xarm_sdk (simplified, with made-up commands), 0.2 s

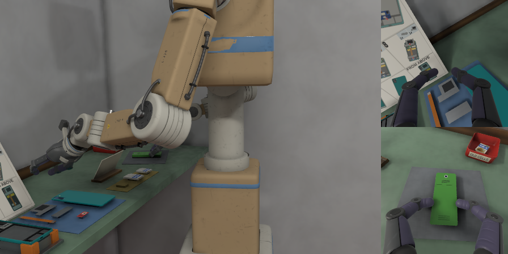R 330 -405 14, 73 12 -68, 16 -99 0, 40, tips 0 -28 131, 0 28 131. L 479 134 109, 75 -35 -57, -57 -78 -26, 26, tips 0 22 146, 0 -21 146. Base. Camera -101 1196 456, 16 -97 -20, -99 -16 -3
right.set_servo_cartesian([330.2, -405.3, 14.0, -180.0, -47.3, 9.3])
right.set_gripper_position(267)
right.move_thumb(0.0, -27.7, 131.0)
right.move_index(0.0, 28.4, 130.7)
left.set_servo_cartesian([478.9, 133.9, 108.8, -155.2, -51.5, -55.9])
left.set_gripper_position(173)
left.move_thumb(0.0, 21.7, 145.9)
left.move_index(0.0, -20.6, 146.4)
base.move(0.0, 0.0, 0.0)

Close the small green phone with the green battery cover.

right.set_servo_cartesian([329.1, -405.7, 12.9, -179.9, -47.3, 9.1])
right.set_gripper_position(166)
right.move_thumb(0.0, -24.7, 130.1)
right.move_index(0.0, 23.4, 129.7)
left.set_servo_cartesian([479.0, 133.7, 108.8, -155.2, -51.6, -55.9])
left.set_gripper_position(177)
left.move_index(0.0, -20.5, 146.4)
base.move(-0.1, 0.1, 0.0)
